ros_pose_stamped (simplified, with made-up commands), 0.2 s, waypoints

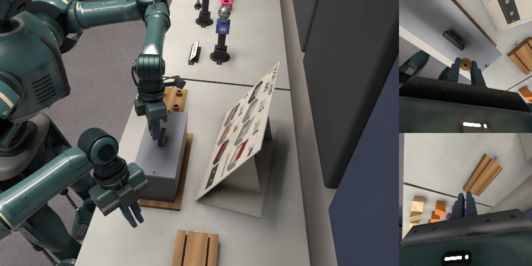R 418 -334 195, 31 -9 -95, 70 69 17, 6. L 405 -42 190, 2 -2 -100, 45 -89 3, 24. Base. Camera 573 -832 927, -4 74 -67, 99 10 5
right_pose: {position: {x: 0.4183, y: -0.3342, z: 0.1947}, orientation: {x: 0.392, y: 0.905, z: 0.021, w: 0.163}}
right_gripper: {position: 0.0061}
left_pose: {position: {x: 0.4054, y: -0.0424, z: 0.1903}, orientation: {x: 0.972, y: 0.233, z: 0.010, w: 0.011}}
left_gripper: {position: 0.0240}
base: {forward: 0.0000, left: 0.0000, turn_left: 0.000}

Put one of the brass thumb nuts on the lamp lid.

right_pose: {position: {x: 0.4181, y: -0.3341, z: 0.1948}, orientation: {x: 0.392, y: 0.905, z: 0.021, w: 0.163}}
right_gripper: {position: 0.0081}
left_pose: {position: {x: 0.4131, y: -0.0987, z: 0.1893}, orientation: {x: 0.972, y: 0.237, z: 0.003, w: -0.002}}
left_gripper: {position: 0.0000}
base: {forward: -0.0001, left: 0.0000, turn_left: 0.000}
